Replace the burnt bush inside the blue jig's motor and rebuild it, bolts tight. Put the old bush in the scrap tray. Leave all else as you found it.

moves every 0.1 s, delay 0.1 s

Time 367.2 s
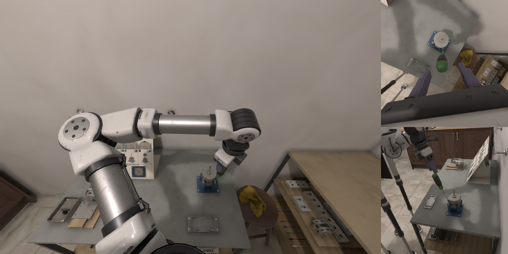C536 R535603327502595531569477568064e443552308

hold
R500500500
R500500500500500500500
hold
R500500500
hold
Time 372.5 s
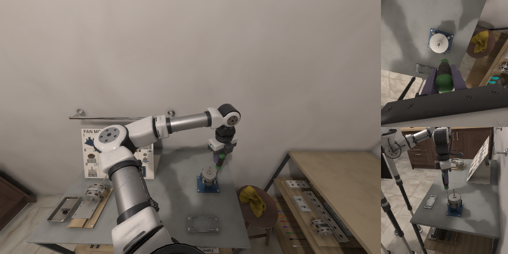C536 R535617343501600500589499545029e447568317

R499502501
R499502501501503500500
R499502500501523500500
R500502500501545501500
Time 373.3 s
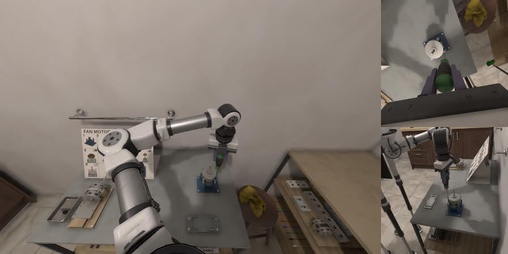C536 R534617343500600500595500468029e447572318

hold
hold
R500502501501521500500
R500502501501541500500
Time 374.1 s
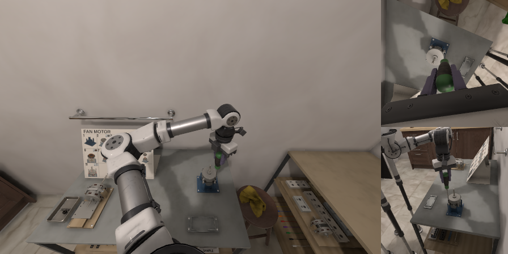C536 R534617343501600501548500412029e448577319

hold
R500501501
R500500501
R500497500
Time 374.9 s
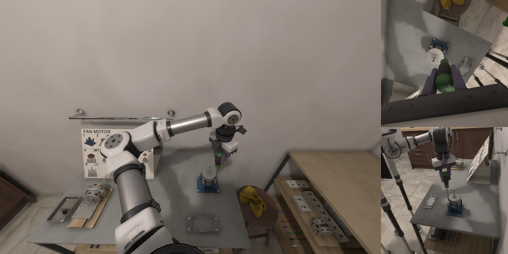C536 R534615343501600501564501423029e448575319

R500500500500439500500
R501500500500438499500
R500501500500438499500
R500502500500438500500e500492498
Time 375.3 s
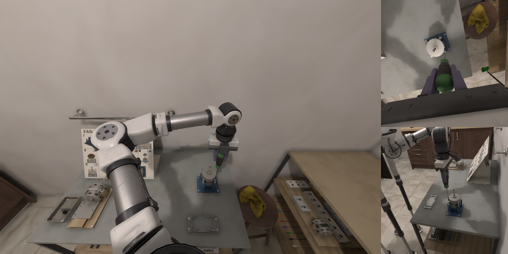C536 R534616343500600501600500501029e447564316

R501503500500443500500
R501505500500463500500
R500505500
hold
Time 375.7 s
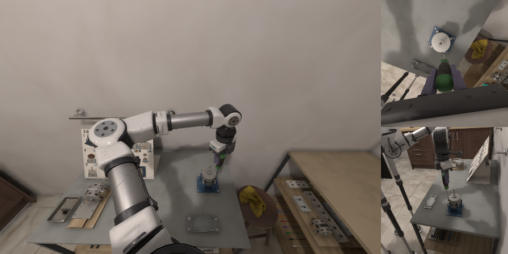C536 R535617343500600501578499562029e448561315

hold
R499502500499517500500
R499502500499535500500
R500502500500543500500
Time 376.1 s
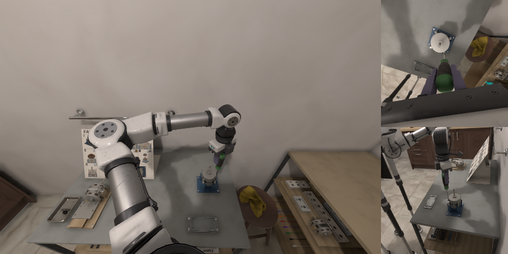C536 R534618343501600501587499549029e447562315

R500502500500545501500
R500502500500550500500
R500502500500554500500
R500502500500556500500
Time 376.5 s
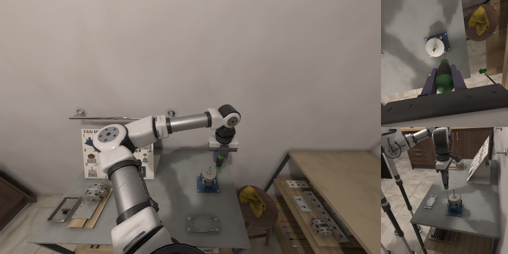C536 R534618343501600501599499486029e447567317

R500502500500554500500
R500502500500536500500
hold
R500502500
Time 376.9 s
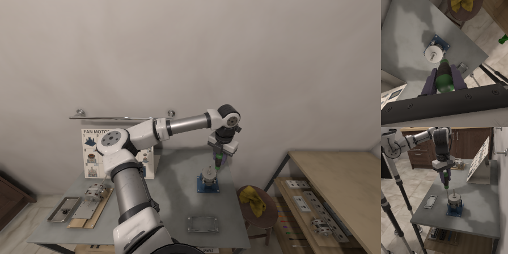C536 R534618343501600501575500434029e447572318

hold
R500501500
R500497500500502500500
R500491499500497500500
R500483499500477501500
R501479498500456500500
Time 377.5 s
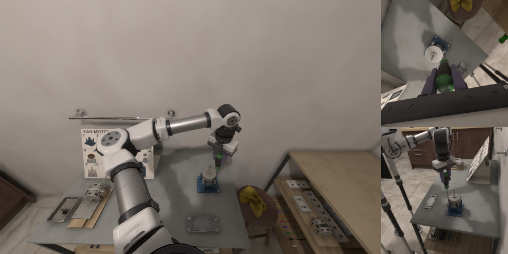C536 R534617343501600501576500435029e447571317

R500488498500445500500
R498496498500443500500
R496500497500442500500
R495500495500442500500
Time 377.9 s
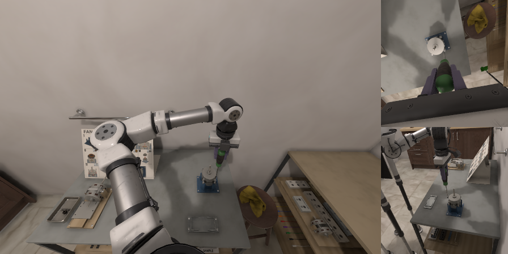C536 R534611342500600501600500501029e447563316

R494500495500442500500
R492500495500442500500
R490500496500442500500e491496491
R489500496500443500500e490500492
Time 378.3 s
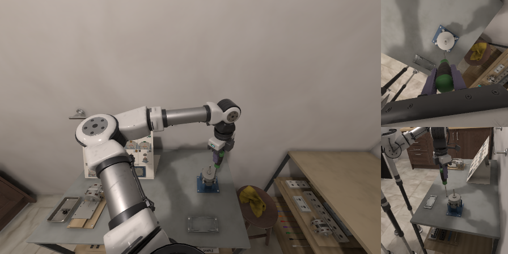C536 R531612340500600501566499575029e445555311

R489501498500443500500e490503493
R488500500500442500500e490501492
R488500502500442500500e490499491
R488500503500443500500e491502493
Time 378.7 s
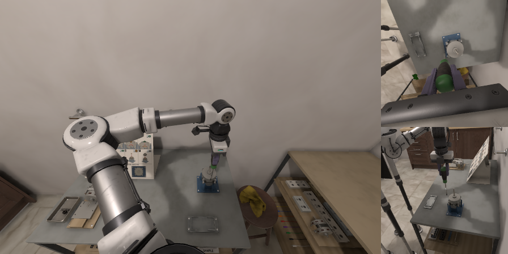C536 R527611339500600501488499599029e441555308

R489500504500443500500e493499493
R490500505500443500500e494504496
R491500506500442501500e495500496
R493500506500442500500e497496495
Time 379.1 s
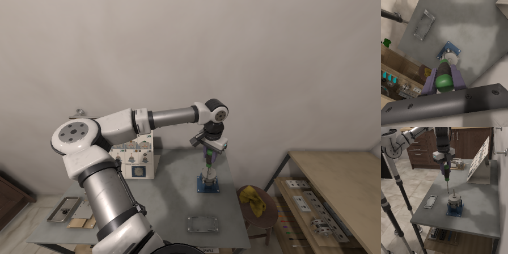C536 R522611341501600500419500558029e438555305

R494500505500442500500e498499497
R496500504500443500500e499497497
R497500503500443501500e499501500
R498500502500442501500e500499500
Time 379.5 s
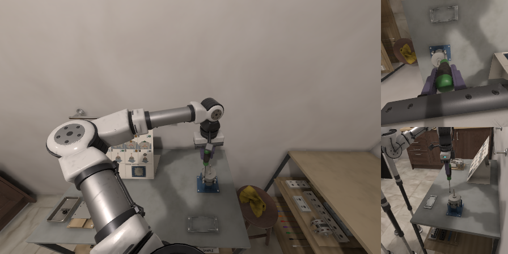C536 R519612343501600501402501479029e437555304

R499503500500442500500e500503501
R500506500500442500500e498503500
R500508499500443500500e500496498
R500508499500446500500e502488496
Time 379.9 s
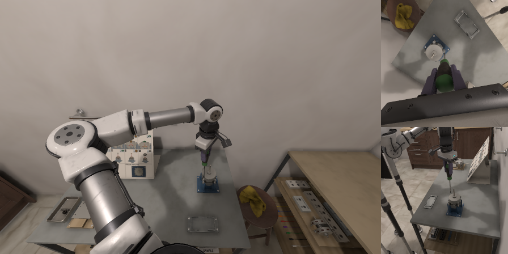C536 R519613344501600501451501413029e436556304

R500508499500465500500
R500507500
R500505500
hold
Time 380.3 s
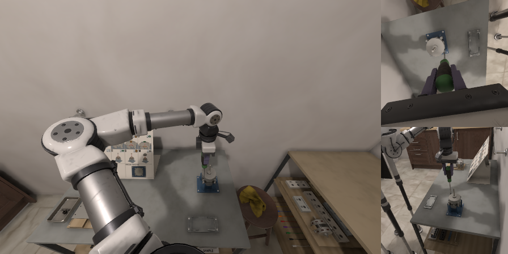C536 R519616344501600501500501400029e437553303

hold
R500502501499524500500
R500502502499549500500
R500502502500561500500
